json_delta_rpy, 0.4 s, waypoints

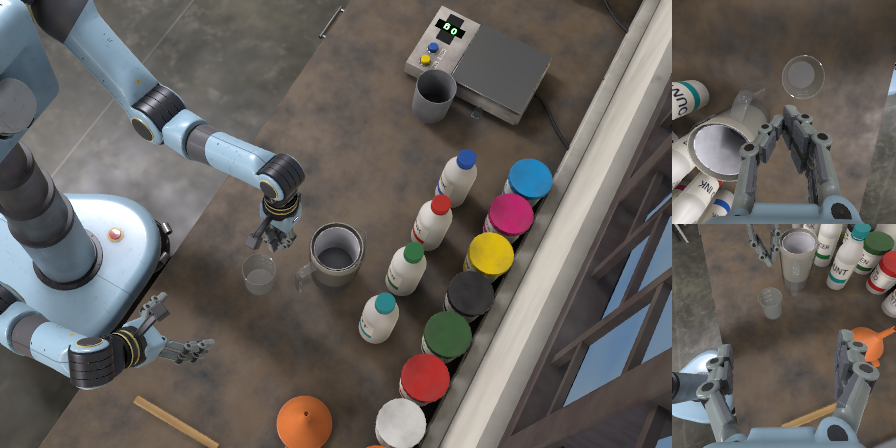R 591 -138 257, 24 71 -67, 95 -31 1, 104. L 643 111 172, 8 -15 -99, -99 8 -10, 0. Camera 947 -414 1720, -14 37 -92, 87 49 7

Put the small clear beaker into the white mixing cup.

{"right": {"position": {"x": 0.1, "y": -0.1, "z": 0.0}, "rotation": {"roll": 0.0, "pitch": -0.1, "yaw": 0.1}}, "left": {"position": {"x": -19.8, "y": -27.6, "z": -45.7}, "rotation": {"roll": -7.3, "pitch": 5.8, "yaw": 4.5}}}
